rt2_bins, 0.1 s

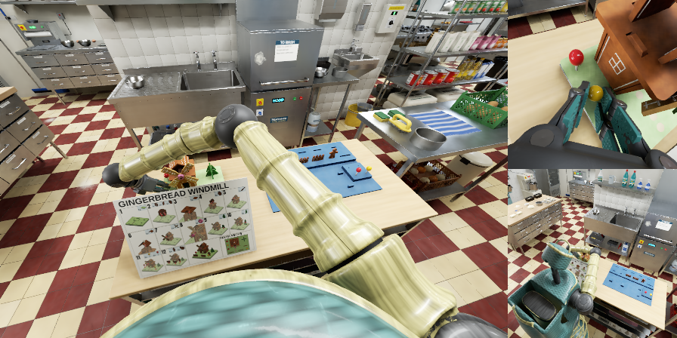R 722 338 899, 42 -29 -86, -57 -82 0, 21. Base. Head -8 45. Camera 130 -11 1565, 70 -10 -71, -14 -99 0

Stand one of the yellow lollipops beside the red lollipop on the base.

0 128 128 128 128 128 128 182 128 128 128 128 128
